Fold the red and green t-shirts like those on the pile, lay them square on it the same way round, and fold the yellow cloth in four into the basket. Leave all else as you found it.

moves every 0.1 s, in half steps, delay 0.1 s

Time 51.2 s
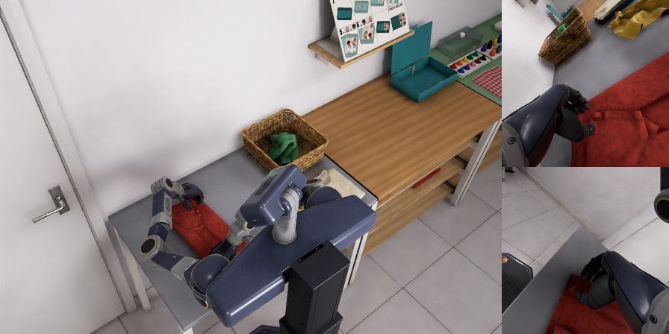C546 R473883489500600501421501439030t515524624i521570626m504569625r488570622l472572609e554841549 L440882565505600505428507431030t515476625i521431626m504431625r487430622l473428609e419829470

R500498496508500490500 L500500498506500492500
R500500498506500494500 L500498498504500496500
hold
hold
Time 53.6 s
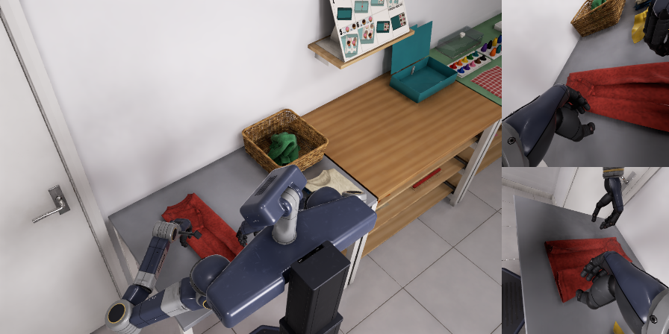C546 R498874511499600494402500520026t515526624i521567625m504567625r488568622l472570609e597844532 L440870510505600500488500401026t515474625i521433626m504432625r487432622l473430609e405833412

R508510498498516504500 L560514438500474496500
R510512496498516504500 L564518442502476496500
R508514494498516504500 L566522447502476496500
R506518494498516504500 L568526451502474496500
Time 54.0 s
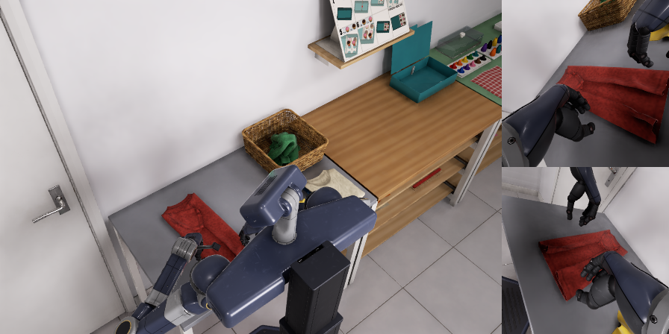C546 R500876511495600493405498533026t515526624i521567625m504567625r488568622l472570609e601846525 L454874497508600503508502400026t515474625i521433626m504432625r487432622l473430609e413842403

R504520494498518502500 L566528455502474498500
R500522494498520502500 L560530462500476500500
R496524494500520500500 L549530472500478500500
R494520494500516500500 L535524483500484500500
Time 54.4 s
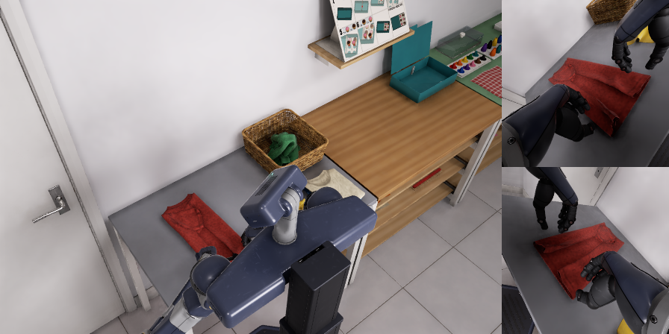C546 R500880510492599492411497546026t515526624i521567625m504567625r488568622l472570609e601850520 L467880488509599506527503404026t515474625i521433626m504432625r487432622l473430609e422852401

R494512494500510500500 L520516491500490500500
R496506496 L510510494
hold
hold
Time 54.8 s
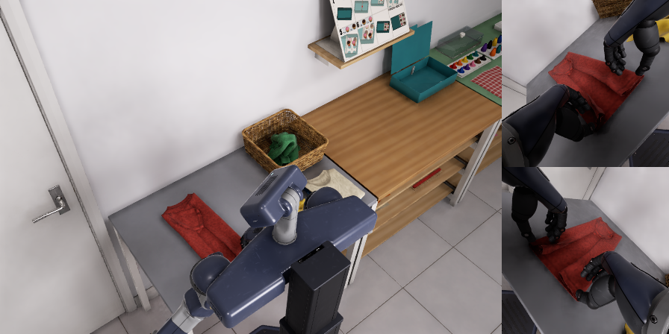C546 R499883509492599492414497551026t515526624i521567625m504567625r488568622l472570609e600852518 L471883487509599507533503406026t515474625i521433626m504432625r487432622l473430609e424854402

hold
hold
hold
L502500500
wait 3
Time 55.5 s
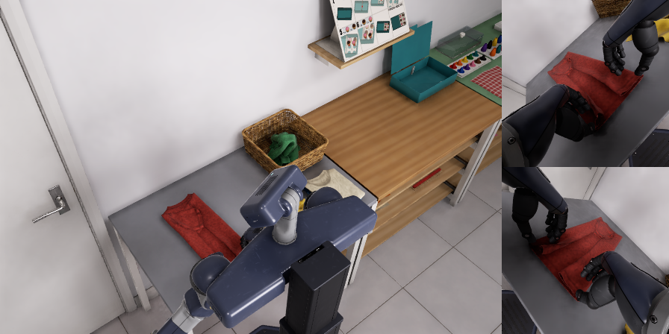C546 R499883509492599492414497551026t515526624i521567625m504567625r488568622l472570609e600852518 L471883487509599507533503406026t515474625i521433626m504432625r487432622l473430609e424854402

R500502500 L500502500
R500506500 L500506500
R500510500 L498508502
R500512502 L498510502
R500514502 L500512502
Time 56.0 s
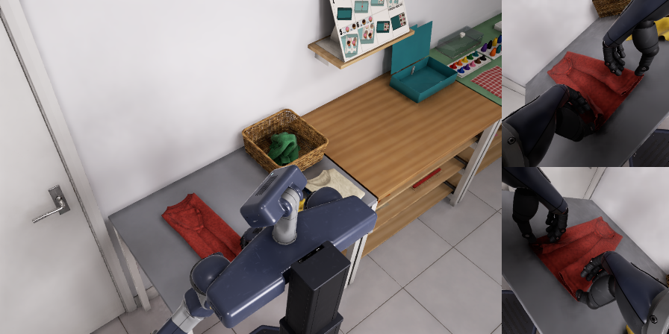C546 R498885510492599492414497551026t515526624i521567625m504567625r488568622l472570609e600852518 L471885488509599507533503406026t515474625i521433626m504432625r487432622l473430609e424854402

R498512502 L500514502
R498510502 L500510502
R500508500 L500506502
L500504500
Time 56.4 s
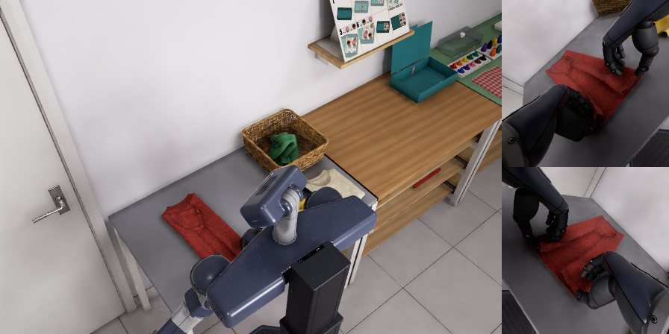C546 R498887510492599492414497551026t515526624i521567625m504567625r488568622l472570609e601852518 L471887488509599507533503406026t515474625i521433625m504433625r487432622l473430609e424854402

hold
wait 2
L502500500
R500502498 L502504500
R500504498 L502506498
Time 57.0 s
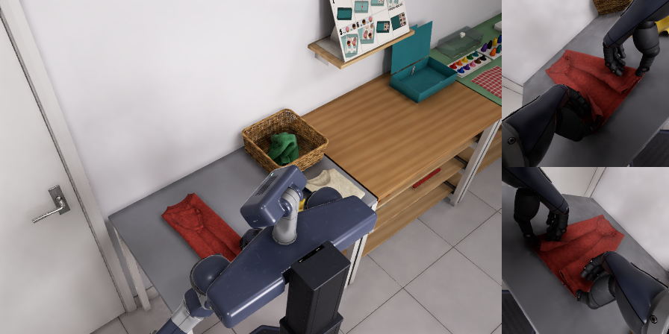C546 R498888510492599492414497551026t515526624i521567625m504567625r488568622l472570609e601852518 L471888489509599507533503406026t515474625i521433625m504433625r487432622l473430609e424854402

R500504498 L502506498t501500500
Rm500501500
R500506500 L500506500
Rt500500501 Lt501501500
Ri500501500r500497500l500497500 L500506498
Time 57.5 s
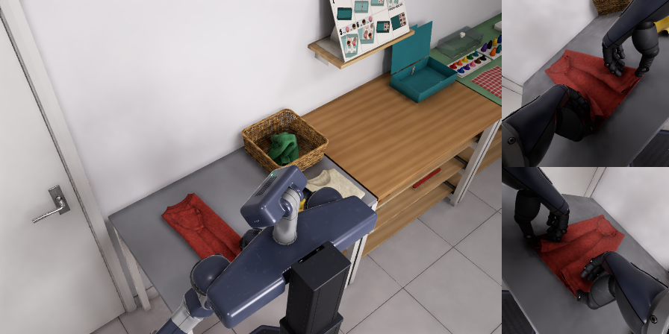C546 R498888510492599492414497551026t515526624i521567625m504567625r488568622l472570609e601852518 L471888489509599507533504406025t515473624i521433625m504433625r487432622l473430609e424853402

Rt501505499i500499500m500499500r500495500l500495500 Lm499499500
Rt501510497i500496499m500497499r500495500l500495500
Rt501508498m500498500
Rt500502500i500499500 L500508498
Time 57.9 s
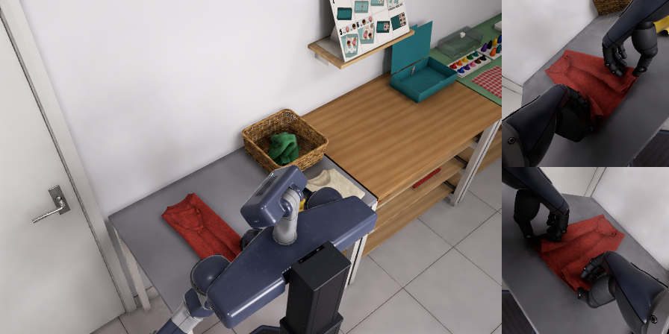C546 R498888510492599492414497551016t516534622i521564624m504565624r488563622l472565609e601852518 L471888489509599507533504406025t515473624i521433625m504433625r487432622l473430609e424853401

Rt500498501r500499500
R502504498t499497501i500501501r500499500l500499500 L500506498
R502506498r500498500
Rt499497501l500498500 Lt501502501i500499500m500500501
Rt500496501
hold
Lm501499501
